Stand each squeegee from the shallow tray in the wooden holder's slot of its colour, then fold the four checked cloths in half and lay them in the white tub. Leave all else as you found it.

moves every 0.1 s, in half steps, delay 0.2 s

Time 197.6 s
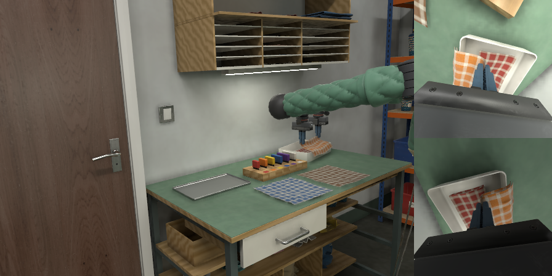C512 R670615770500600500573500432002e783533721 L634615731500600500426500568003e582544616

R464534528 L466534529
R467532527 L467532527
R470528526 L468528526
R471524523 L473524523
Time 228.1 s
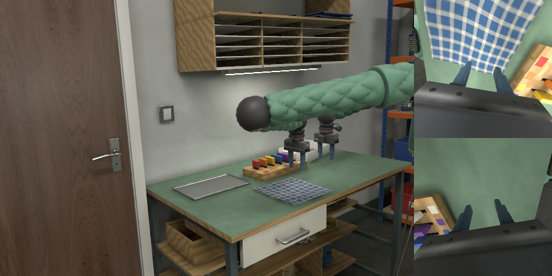C512 R641619654500600500562500422050e750545718 L596619622500600500438500578050e538537515

R448516437500502500500 L449516440499502502500
R447518439500502500500e418522468 L448516444500504500500
R447520441500504500500e421522467 L447518445
R447518445e426522465 L450518449
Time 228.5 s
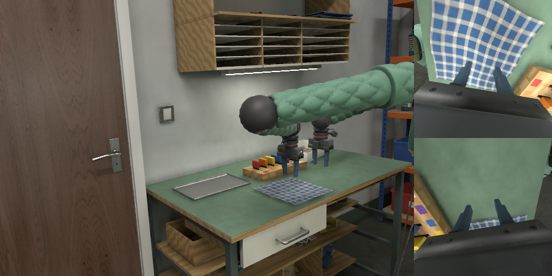C512 R630623641500600500561500420050e734551713 L586623609500600500440500580050e539535498

R451518451499502502500 L453518452499502502500
R455514457501502503500 L459514459
R463514463 L466512466500502500500
R467512469500502500500 L468510472500502500500
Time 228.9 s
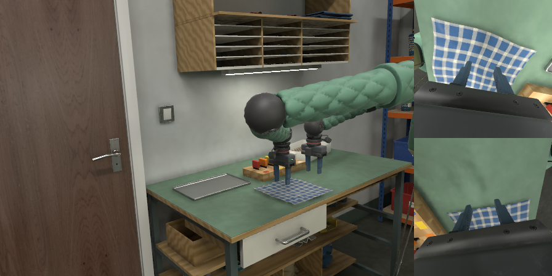C512 R618627630500600500559500419050e719555706 L575628599500600500441500581050e542533484

R475510477 L474508478
R479506483 L481506483
R488502488 L488502488
R492500492 L492500492
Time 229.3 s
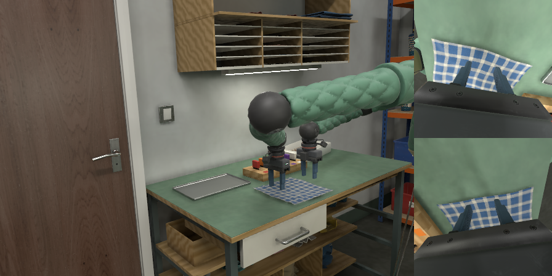C512 R612630624501600500558500419050e711558701 L568630593500600500442500581050e544532477

hold
hold
L503496499
hold
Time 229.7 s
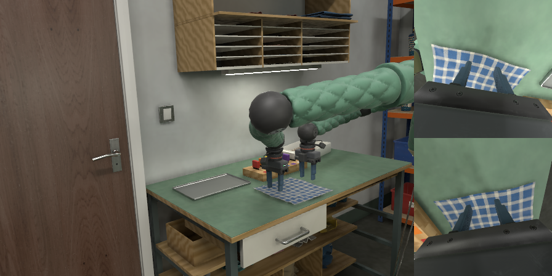C512 R610631623500600500558500419050e708559700 L566631592500600500442500581050e544531476

hold
hold
R504498500 L504496502
R506498502 L506496502
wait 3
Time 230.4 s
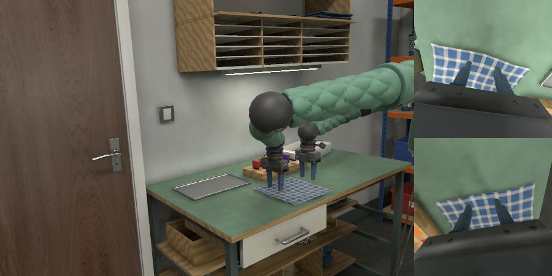C512 R610631623500600500558500419050e709559700 L566631592500600500442500581050e544531476

R503500499 L503500499
R503504499 L503504499
R503508499 L503508499
R503510499 L502508501
R503508499499502502500 L502508501
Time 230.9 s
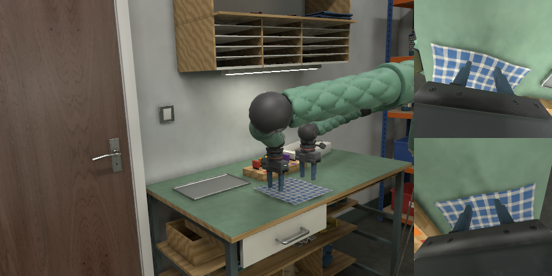C512 R610632623500600500558500419050e709559700 L567631592500600500442500581050e544532476

R503508499 L503508499
R503508499 L503510499500502500500
R503508499 L503510499
R503508499 L502508501
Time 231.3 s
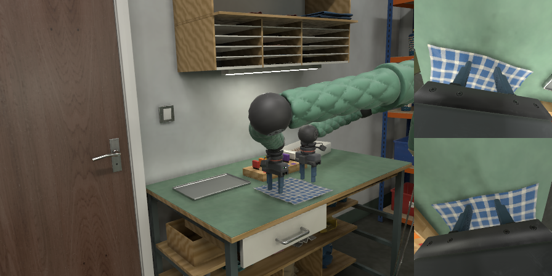C512 R610634623500600500557500418050e709561699 L566634592500600500442500581050e544532477

R503508499 L502508501
R503510499e492502494 L502508501
R502506501 L503506499
R502500501
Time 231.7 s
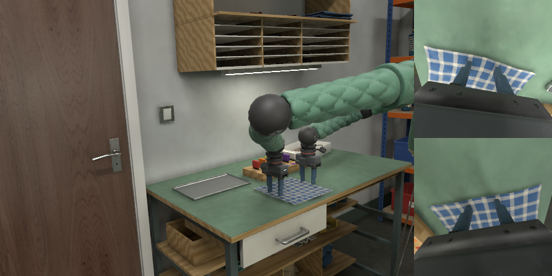C512 R610636623500600500557500418050e710562699 L566637592500600500443500582050e544533478

hold
hold
R503498499
R503502499 L503500499
R503504499 L503502499
